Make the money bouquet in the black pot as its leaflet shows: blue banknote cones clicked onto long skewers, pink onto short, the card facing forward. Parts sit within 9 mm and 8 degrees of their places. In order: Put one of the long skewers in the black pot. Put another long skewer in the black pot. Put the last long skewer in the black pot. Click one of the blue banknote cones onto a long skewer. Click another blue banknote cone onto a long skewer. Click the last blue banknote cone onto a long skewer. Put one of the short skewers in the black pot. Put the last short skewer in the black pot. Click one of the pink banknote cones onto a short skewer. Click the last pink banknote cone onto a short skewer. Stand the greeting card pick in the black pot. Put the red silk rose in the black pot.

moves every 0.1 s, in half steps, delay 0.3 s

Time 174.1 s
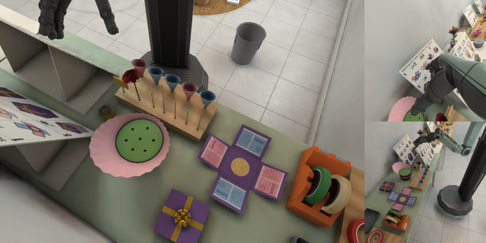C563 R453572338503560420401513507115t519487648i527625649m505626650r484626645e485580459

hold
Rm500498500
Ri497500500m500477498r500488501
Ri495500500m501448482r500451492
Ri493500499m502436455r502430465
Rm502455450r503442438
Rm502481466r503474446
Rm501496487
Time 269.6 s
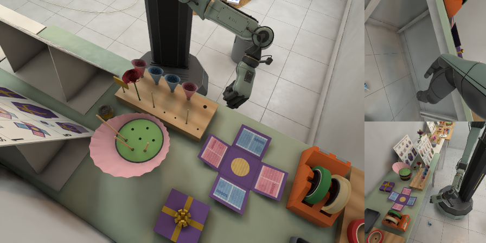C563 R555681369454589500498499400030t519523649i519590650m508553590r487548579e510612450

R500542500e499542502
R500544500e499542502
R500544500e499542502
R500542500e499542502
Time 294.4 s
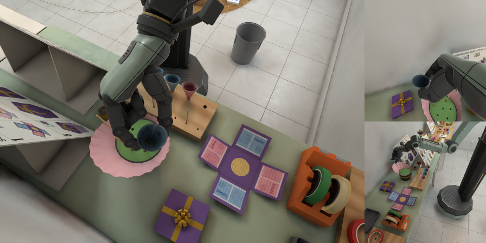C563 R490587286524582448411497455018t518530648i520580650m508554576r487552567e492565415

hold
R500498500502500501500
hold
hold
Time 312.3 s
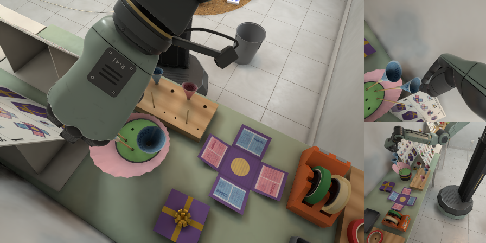C563 R470575286450585519461498408000t520545649i522567650m508552590r487549580e495541389

R501522507
R503526508
R504524506
R502522505
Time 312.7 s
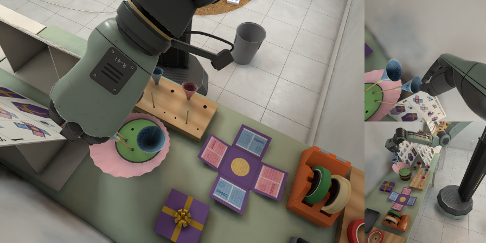C563 R469577287449585515461493408000t520545649i522568650m508552590r487549580e495544392

R502522505
R503522508t500498500
R503524508
R502524505t501493501
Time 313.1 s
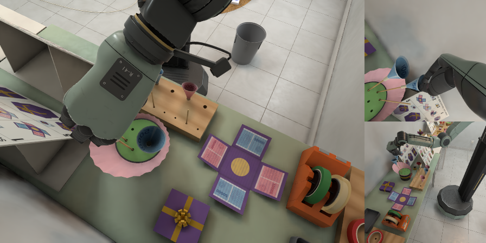C563 R470582289449585515461493408000t519547649i522568650m508552590r487549580e496546394

R500522504t501491502
Rt501489503
Rt502488503
Rt502487504
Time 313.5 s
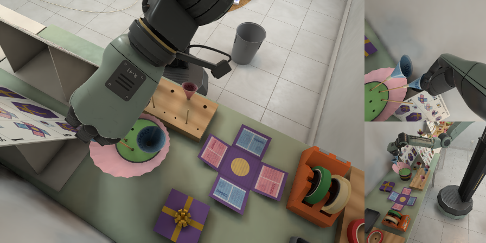C563 R471584289449585514461492408000t519552646i522567650m508552590r487549580e496547395

Rt502486504
Rt502485505i500503501
R498516504t502482504i499506500
R497500501t502480504i499507501
R494480498t502478504i499508501
R493462495t501477504i499510502
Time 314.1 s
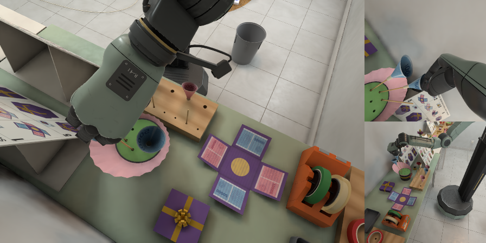C563 R471584289449585514461492408000t519550647i522565650m508552590r487549580e496547395

R495452496t499482502i499510502
R498456504t498493500i499506501
R501464513t498507499i499501500
R506478533t499508498i500502499
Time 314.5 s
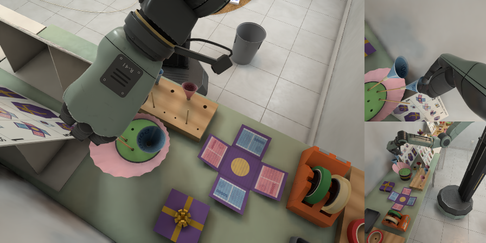C563 R470579289449585515461493408006t522536650i522569650m508552590r487549580e496546394

R509488551t499503498i499505499
R513492573502502501500t500496499i499508500
R517496589504502502500t500491500i499510500
R522506598504500502500t500489500i499510500
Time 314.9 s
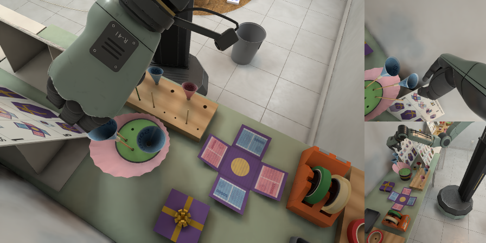C563 R470572292449585515461493408011t520534650i521575650m508552590r487549580e496547395

R526518599504500500500
R530534595504500500500t500496500
R533548587506500500500
R533564577506500500500i500501500
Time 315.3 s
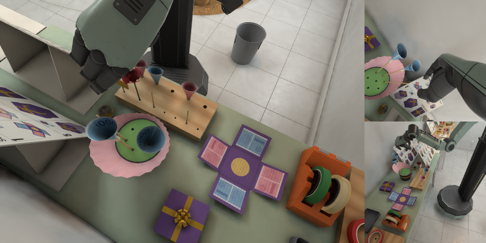C563 R474571311449585515462493408024t520526649i520586650m508552590r487549580e497559408

R535576566504498500500
R535582562
R536582560504500500500
R534580559504498500500
